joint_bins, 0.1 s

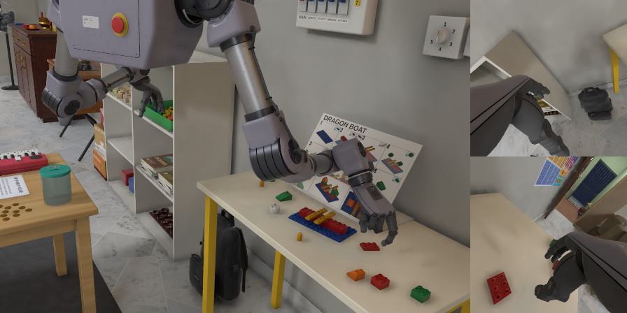R joints -8 26 84 -8 -91 113, 303 -557 84, 0 0 -100, -38 -93 0, 55, tips 15 12 125, 24 82 126, 5 83 125, -11 41 66, -27 38 59. L joints 1 25 109 22 -71 9, 487 386 219, 0 0 -100, -100 0 0, 96, tips 15 12 123, 26 -105 124, 5 -106 125, -16 -106 122, -40 -102 103. Torso joints 547. Base. Camera -751 -734 647, 81 48 -34, 52 -85 5

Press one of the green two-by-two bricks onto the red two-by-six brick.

121 139 123 139 139 130 142 128 127 128 128 128 128 128 129 128 128 128 128 128 128 128 128 128 128 128 128 128 255 128 128 128 128 128 128 128 128 128 128 128 128 128 128 128 128 128 128 128
